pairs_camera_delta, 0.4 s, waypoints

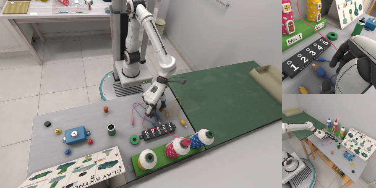R 97 120 763, 15 80 58, -77 46 -44, 23, tips 24 36 155, 24 98 156, 9 62 106, -14 57 94, -30 56 85. Base. Camera 698, 13 -57 -81

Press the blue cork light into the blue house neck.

position x=+1 y=+5 z=+2 rotation rx=+0.1 ry=-0.5 rz=-0.2 grip=+1 thumb thumb_x=+0 thumb_y=+0 thumb_z=+0 index index_x=+0 index_y=+0 index_z=+0 middle middle_x=+0 middle_y=+0 middle_z=+0 ring ring_x=+0 ring_y=+0 ring_z=+0 little little_x=+0 little_y=+0 little_z=+0 | base forward=+0 left=+0 turn_left=+0.0
